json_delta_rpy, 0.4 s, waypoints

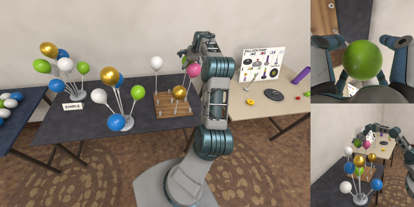R 724 -382 1075, 54 -20 -82, 43 -77 47, 113, tips 0 -65 157, 66 0 158, 0 66 158, -66 0 158. Base. Camera 14 136 1565, 62 -23 -75, -34 -94 0

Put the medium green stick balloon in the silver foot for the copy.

{"arm": {"position": {"x": 1.3, "y": -1.6, "z": -1.7}, "rotation": {"roll": -0.2, "pitch": -0.3, "yaw": 0.1}, "grip": 0.58, "thumb": {"thumb_x": 0.0, "thumb_y": 9.9, "thumb_z": 0.0}, "index": {"index_x": -12.4, "index_y": 0.0, "index_z": 0.0}, "middle": {"middle_x": 0.0, "middle_y": -12.4, "middle_z": 0.0}, "ring": {"ring_x": 13.0, "ring_y": 0.0, "ring_z": 0.0}}}
